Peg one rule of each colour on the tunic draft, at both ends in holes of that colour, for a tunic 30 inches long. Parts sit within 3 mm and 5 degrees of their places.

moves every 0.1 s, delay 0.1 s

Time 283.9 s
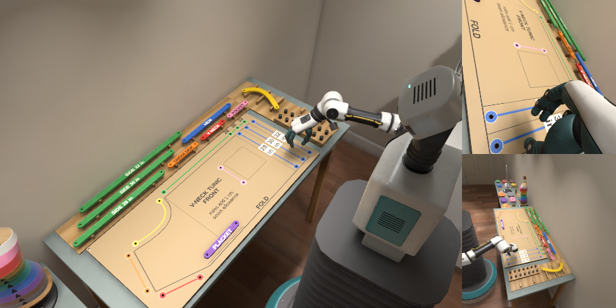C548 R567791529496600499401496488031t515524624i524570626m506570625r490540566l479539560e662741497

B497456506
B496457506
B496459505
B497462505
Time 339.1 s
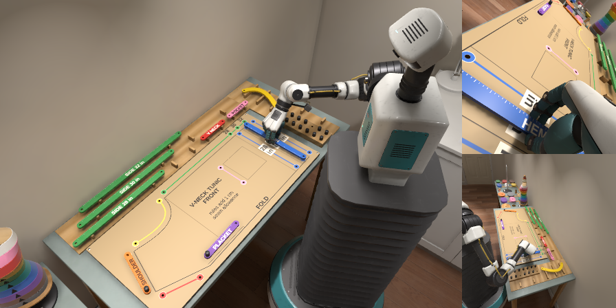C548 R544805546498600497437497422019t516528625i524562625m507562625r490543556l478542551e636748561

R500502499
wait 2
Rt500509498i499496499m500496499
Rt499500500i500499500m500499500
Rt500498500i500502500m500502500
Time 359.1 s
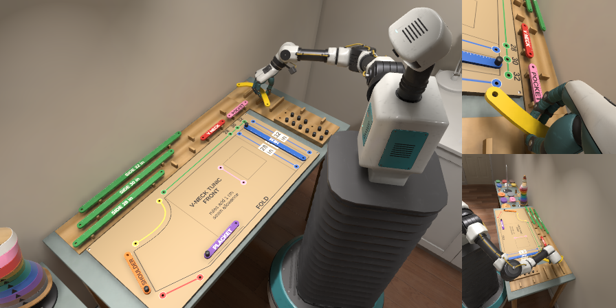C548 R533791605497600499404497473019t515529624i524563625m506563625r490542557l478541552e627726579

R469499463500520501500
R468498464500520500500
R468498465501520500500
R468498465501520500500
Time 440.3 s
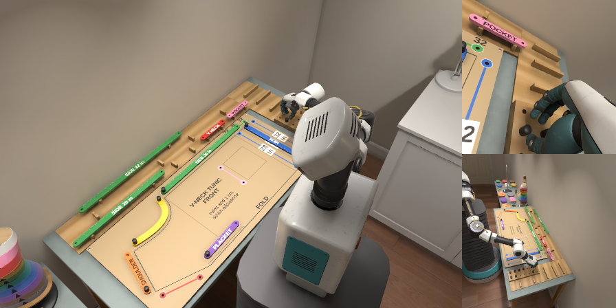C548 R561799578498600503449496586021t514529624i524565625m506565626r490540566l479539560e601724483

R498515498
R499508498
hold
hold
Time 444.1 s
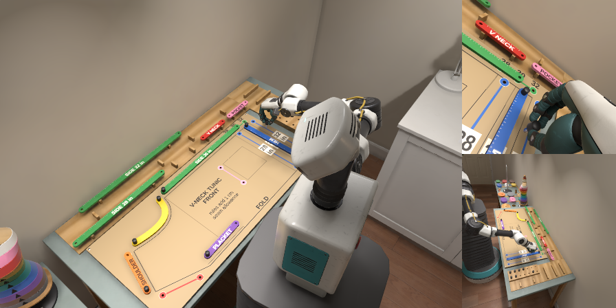C548 R534791558498600502422497562008t515535624i523560625m507558624r490543556l478542551e605713485

R457498457500480501500
R460498453499480500500
R466498450499481500500
R470498447500481500500
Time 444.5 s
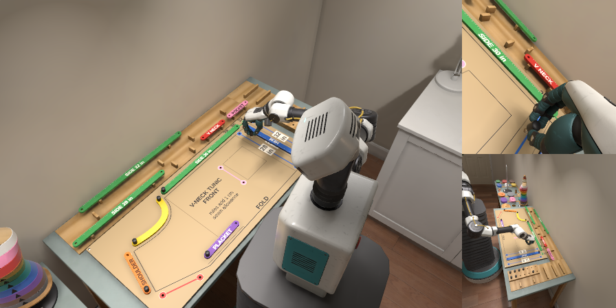C548 R518791540497600501408497539008t515535624i523560625m507558624r490543556l478542551e603723482

R476498445500481500500
R481499443500480500500
R486499442499480500500
R490499441499481500500
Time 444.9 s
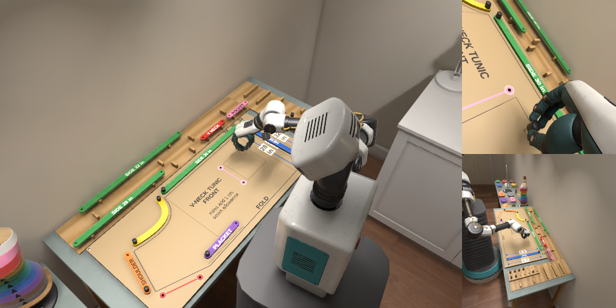C548 R509790519497600501401497513008t515535624i523560625m507558624r490543556l478542551e604726480

R493499439499481500500
R495499439500481500500
R495499440500481500500
R494498440499481500500
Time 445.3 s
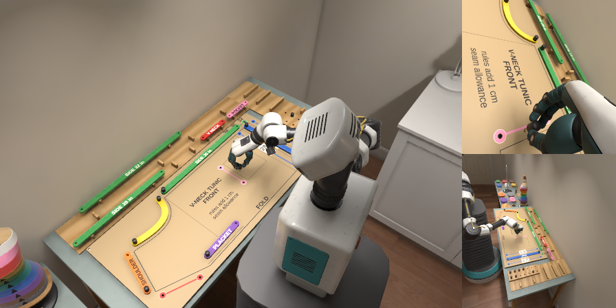C548 R506791495497600500401497486008t515535624i523560625m507558624r490543556l478542551e607727478

R494498440499481500500
R494499439499480500500
R494499439500480500500
R494499440500481500500
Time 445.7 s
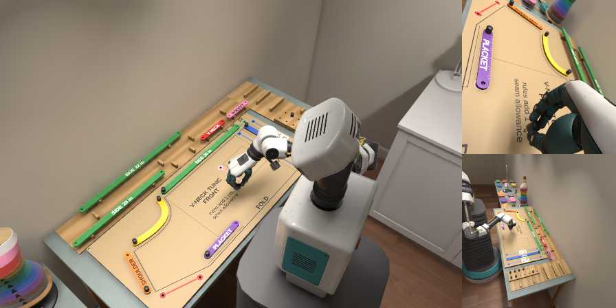C548 R505790471497600499408496461008t515535624i523559625m507558624r490543556l478542551e606742467

R494499442499482500500t499509497i500496499m499496499
R494500445499482499500
R495503455499486499500
R496510471500492499500
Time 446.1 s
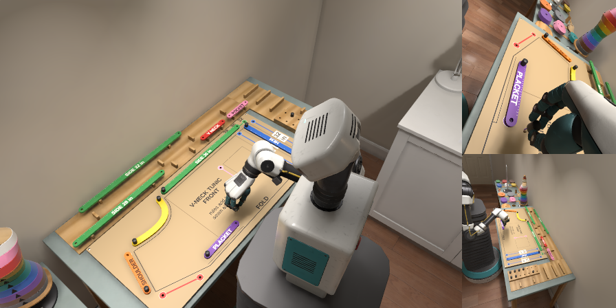C548 R503790451497600498419496441008t514536623i524559625m506558625r490543556l478542551e594764443

R498512486500496499500
R499507495
hold
hold
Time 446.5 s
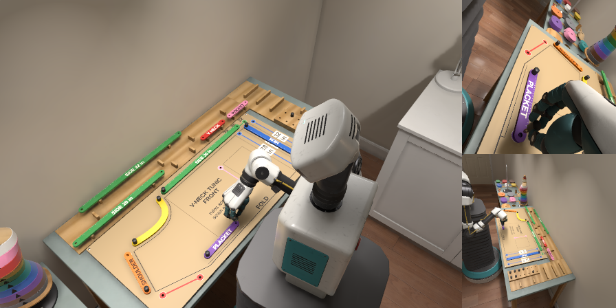C548 R502794443497600498424497435008t514536623i524559625m506558625r490543556l478542551e587770428

hold
hold
hold
R498500500
hold
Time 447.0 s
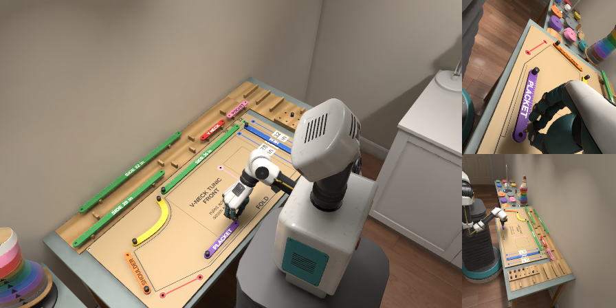C548 R502794443498600498424497435008t514536623i524559625m506558625r490543556l478542551e586770428

R498500500
hold
hold
Rt501508498i499495499m500495498
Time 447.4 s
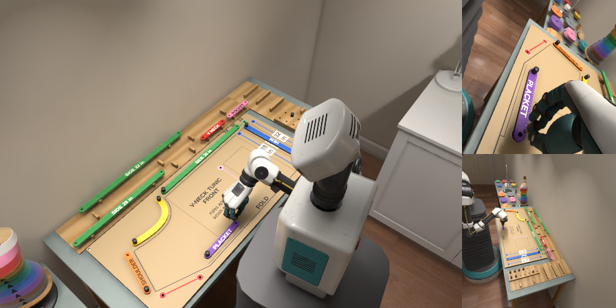C548 R502794444498600498424497435008t514536623i524559625m506558625r490543556l478542551e586770428

R499501500
R499504500
R499505500
R499505499t501510497m500495498
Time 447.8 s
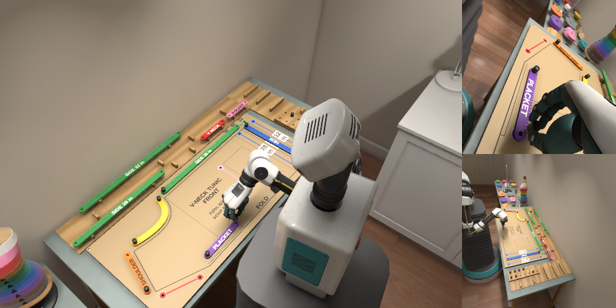C548 R502796444497600498424497435008t514535624i524559625m506557625r490543556l478542551e586770428

R499505499500500501500
R499506499
R499506499
R499505499
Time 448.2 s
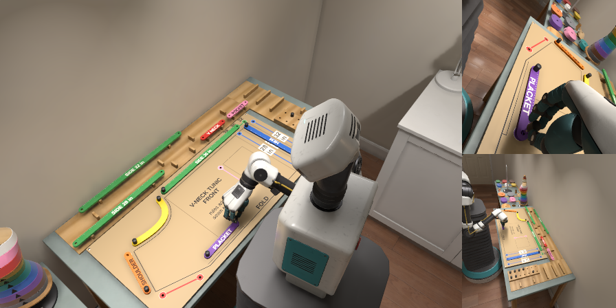C548 R502798444497600498424496435008t515536624i524559625m506557625r490543556l478542551e587770427

R500503499
R501501498
R500501498
R499503499
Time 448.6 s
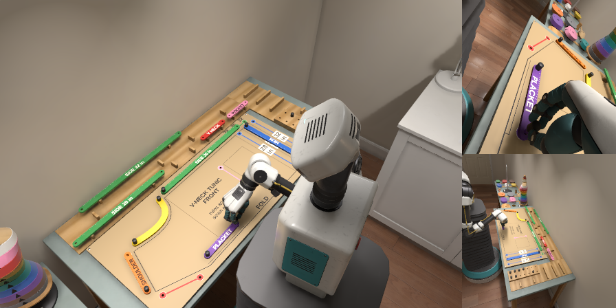C548 R502800443497600498424496435008t515536624i524559625m506557625r490543556l478542551e587770426

R499504500
R499498499
R499498499
hold
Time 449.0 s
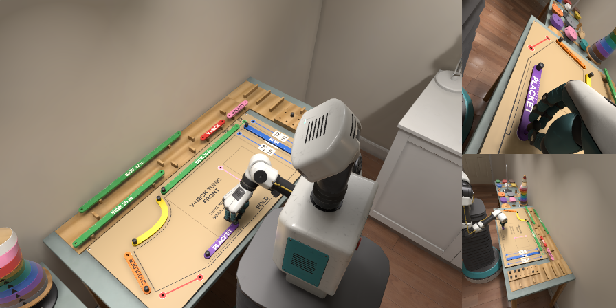C548 R502800443497600498424496435007t515536624i524559625m506557625r490543556l478542551e587770425

hold
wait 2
R499502500t502511497i498494498m500494498
R500504500500500499500t502515495i498492497m500492496
R500506500t502516495i498491497
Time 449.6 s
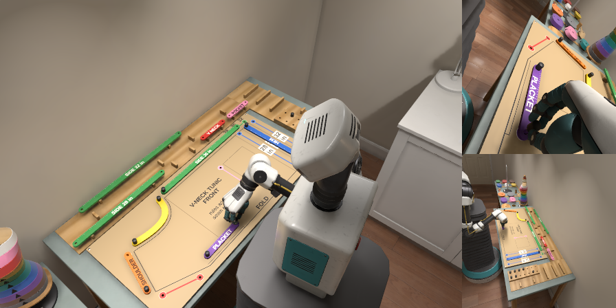C548 R502800443496600498424496435007t515536624i524559625m506557625r490543556l478542551e587771425

R501509500
R501511500
R501512500
R501512500
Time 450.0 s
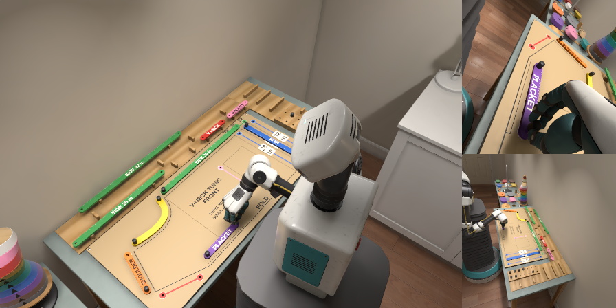C548 R502801444497600498424496435006t515536624i524558625m506557624r490543556l478542551e587770425

R501512499
R501510499
hold
R500505499
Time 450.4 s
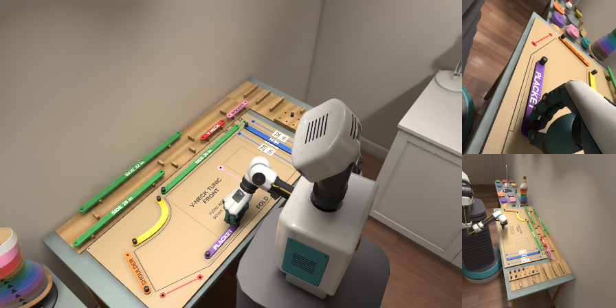C548 R502804444497600498424496435006t515536624i524558625m506557624r490543556l478542551e587771424

hold
hold
hold
R500502499t501508498i499496499m500496499
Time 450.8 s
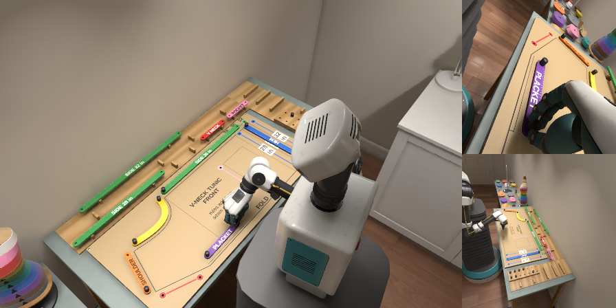C548 R502804444497600498424496435006t515536624i524558625m506557624r490543556l478542551e587771424

R499499499t500501500i500499500m500499500
R499489499t500498500i500502500m500502500
R499480500t500496500i500504500m500504500
R501481505t500496500i500504500m500505500
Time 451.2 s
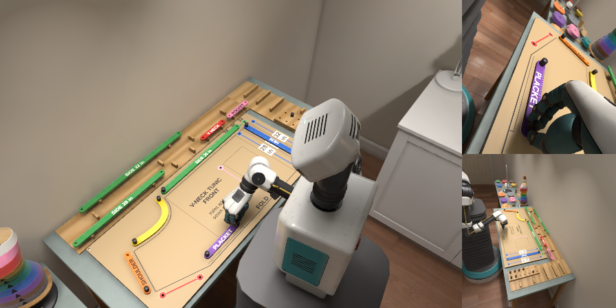C548 R502803444497600498424496435009t515534624i524560626m506558625r490543556l478542551e587771424

R503490510t500497500i500503500m500503500
R504498511t500498500m500503500r500500503l500499503
R502500508t500498500r500499504
Ri499501500m500502500r500498507l501498506
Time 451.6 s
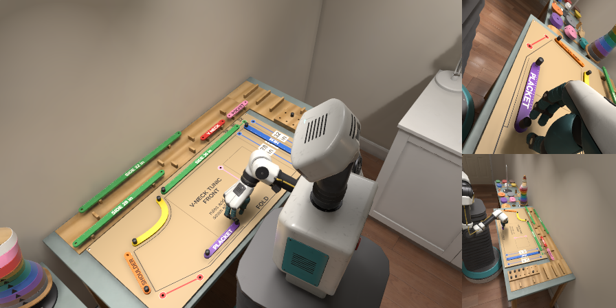C548 R503798447497600498424496435017t515531624i524564625m506562625r490543556l478541551e590768433

R499499500l501499503
Rm500501501r499500504l500500502
Rr500500502l500500502
Rr500500502
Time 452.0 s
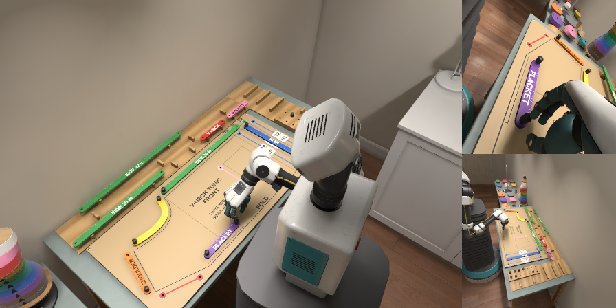C548 R504798448497600498424496435020t515529624i523565625m506564625r490541563l478540556e591767435

hold
Rr500500502l500500502
R500499500r500499501
hold
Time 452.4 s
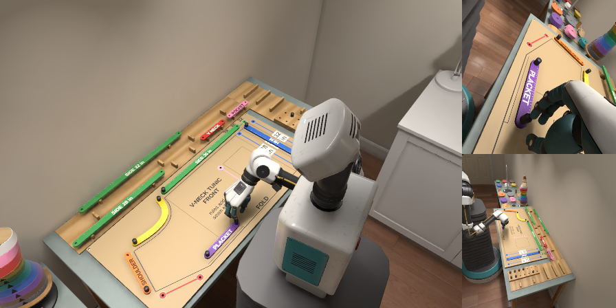C548 R504798448497600498424496435020t515529624i523565625m506565626r490541565l478540558e591767435

hold
R499500499l501499500
hold
hold
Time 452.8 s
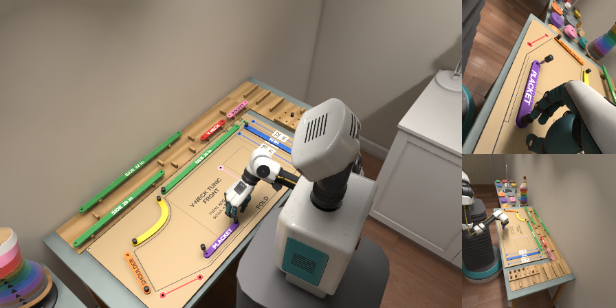C548 R504798448497600498424496435020t515529624i523565625m506565626r490540566l478539559e592767435

hold
hold
hold
hold
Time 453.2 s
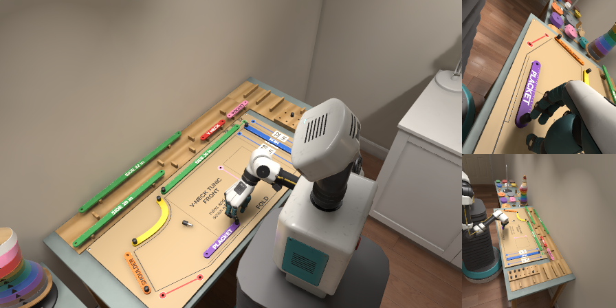C548 R504799448497600498424496435020t515529624i523565625m506565626r490540566l479539559e592767435

hold
hold
hold
hold
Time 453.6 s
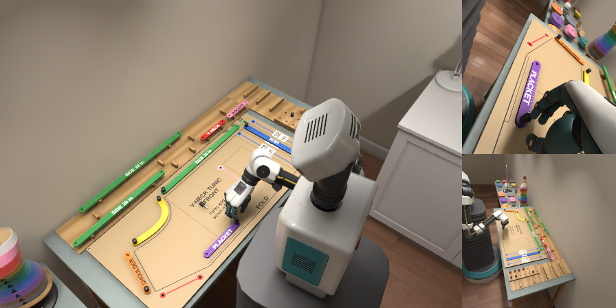C548 R504799448497600498424496435020t515529624i523565625m506565626r490540566l479539559e592767435

hold
hold
hold
hold
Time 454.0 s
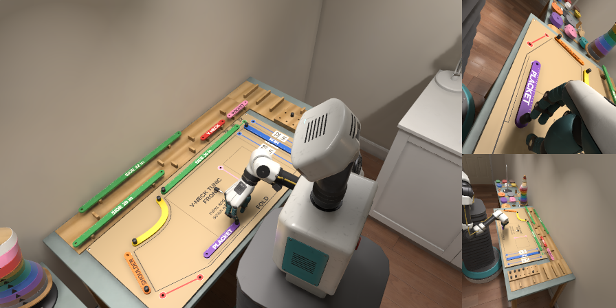C548 R504799448497600498424496435020t515529624i523565625m506565626r490540566l479539559e592767435

hold
hold
hold
hold
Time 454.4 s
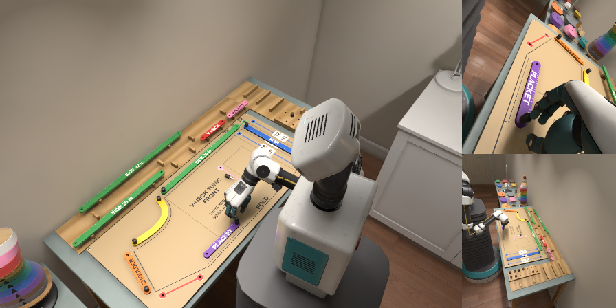C548 R504799448497600498424496435020t515529624i523565625m506565626r490540566l479539559e592767435

hold
hold
R500500498
R500501497
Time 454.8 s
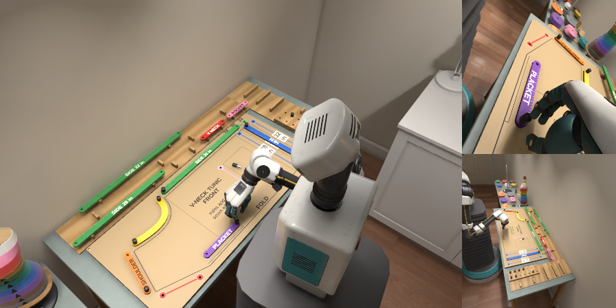C548 R504799448497600498424496435020t515529624i523565625m506565626r490540566l479539559e592767435

R500502497
R500502498
R500502499
R499503500
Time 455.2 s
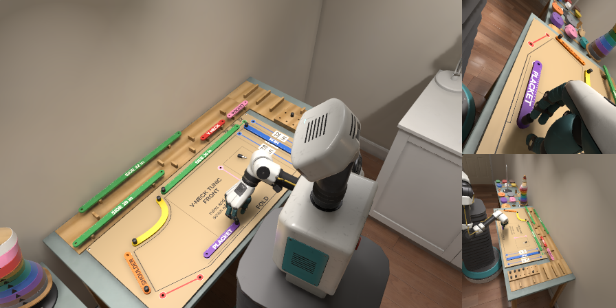C548 R504800448497600498424496435020t515529624i523565625m506565626r490540566l479539559e592767434

R499504500
R500505500
R501507501
R501508501i501502501
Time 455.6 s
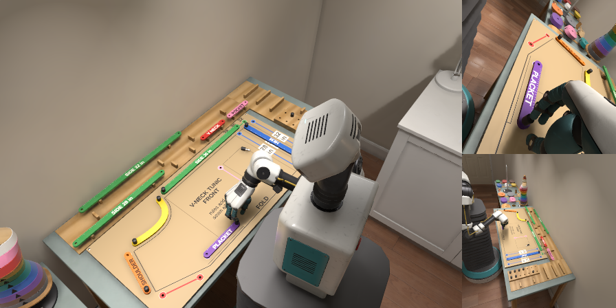C548 R504800447496600497424496435020t515529624i523563625m506565626r490540566l479539559e592767434

R501510502
R501510501i501503501
R502509501
hold
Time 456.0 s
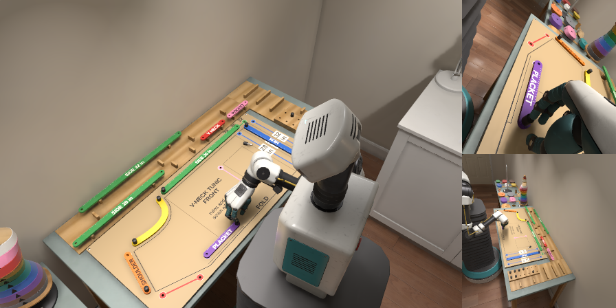C548 R504801447496600497424495435020t515529624i524563625m506565626r490540566l479539559e592767434

Ri500504502
hold
hold
Ri500504502
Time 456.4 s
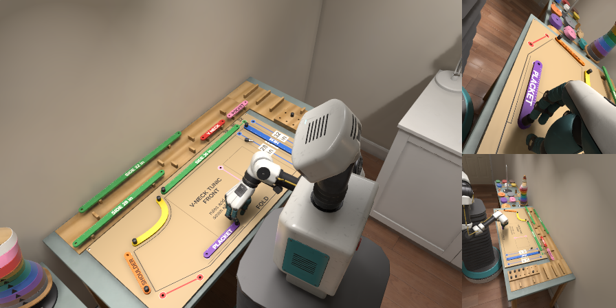C548 R504801447496600496424494435020t515529624i524563625m506565626r490540566l479539559e593767434

Ri500505502
hold
Ri501505502
hold
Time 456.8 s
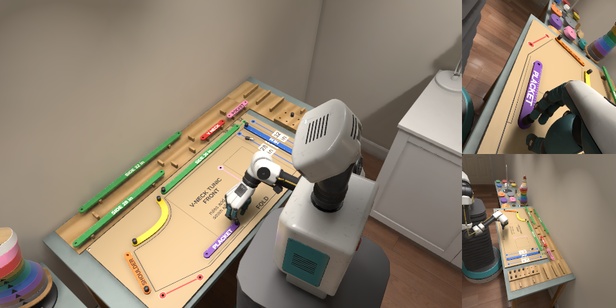C548 R504801447496600496424494435020t515529624i523564625m506565626r490540566l479539559e593767434

Ri501506502
hold
R502504501
R502494501
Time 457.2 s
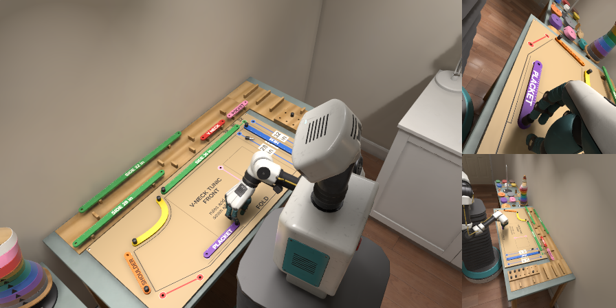C548 R504801447496600496424494435020t515529624i524564625m506565626r490540566l479539559e593767434

R503482505i501506501
R504471511501499499500i500501500
R509472520501497499500i500497499
R513484529500495500500i499495499
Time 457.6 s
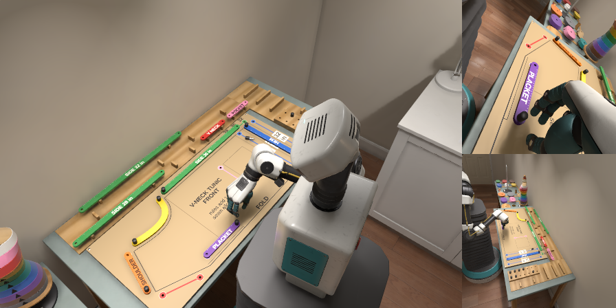C548 R506795450497600497424496435023t515529624i524570627m506565626r490540566l479539559e596763442

R516494534500494500500
R517498539499494500500
R519499542500493500500
R521499547500492500500
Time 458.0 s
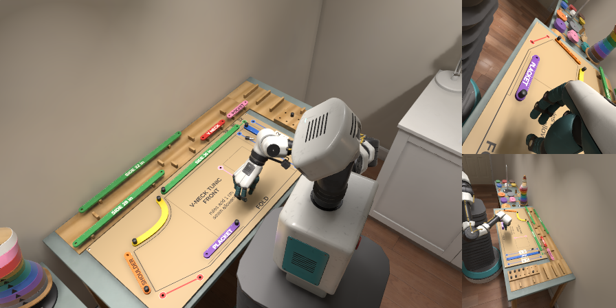C548 R513791465498600497430496428021t515529624i523565626m506565626r490540566l479539559e606740469

R522499550500491500500
R523498554500491500500
R524498555500491500500
R525498553500491500500
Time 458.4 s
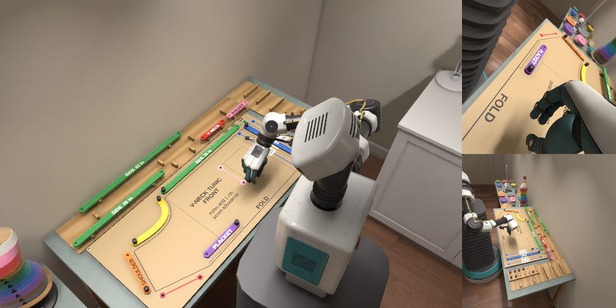C548 R522791486498600497439496421021t515529624i523565626m506565626r490540566l479539559e605715484

R524499549500491500500
R521499544500492499500
R516499533500494499500
R510499521500496499500
